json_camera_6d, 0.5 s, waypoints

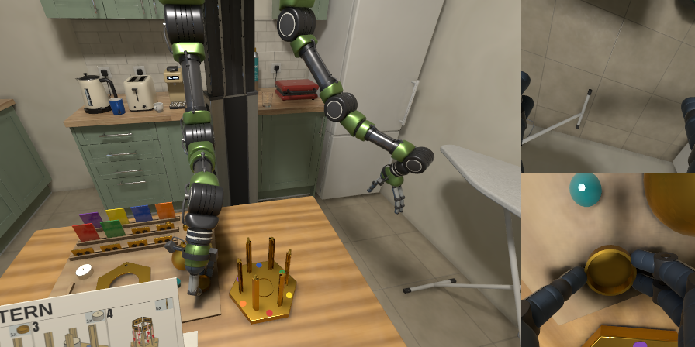R -156 286 653, -7 83 55, 14 -54 83, 37, tips 0 -27 145, 12 27 147, -12 28 147. L 514 107 1031, -1 84 54, -45 -49 75, 126, tips 0 75 145, 12 -74 147, -12 -74 147. Base. Camera 1484, 1 -84 -54
{"right": {"position": [-0.156, 0.286, 0.653], "rotation": [-0.988, -0.132, 0.081, 0.140, -0.539, 0.831], "gripper": 0.037, "thumb": [0.000, -0.027, 0.145], "index": [0.012, 0.027, 0.147], "middle": [-0.012, 0.028, 0.147]}, "left": {"position": [0.514, 0.107, 1.031], "rotation": [-0.894, 0.237, -0.380, -0.447, -0.490, 0.748], "gripper": 0.126, "thumb": [0.000, 0.075, 0.145], "index": [0.012, -0.074, 0.147], "middle": [-0.012, -0.074, 0.147]}, "base": [0.000, 0.000, 0.000]}

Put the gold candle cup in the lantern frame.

{"right": {"position": [-0.119, 0.190, 0.587], "rotation": [-0.996, -0.088, 0.012, 0.058, -0.543, 0.838], "gripper": 0.022, "thumb": [0.000, -0.014, 0.141], "index": [0.012, 0.016, 0.144], "middle": [-0.012, 0.016, 0.144]}, "left": {"position": [0.514, 0.107, 1.031], "rotation": [-0.894, 0.237, -0.380, -0.447, -0.490, 0.748], "gripper": 0.126, "thumb": [0.000, 0.075, 0.145], "index": [0.012, -0.074, 0.147], "middle": [-0.012, -0.074, 0.147]}, "base": [0.000, 0.000, 0.000]}
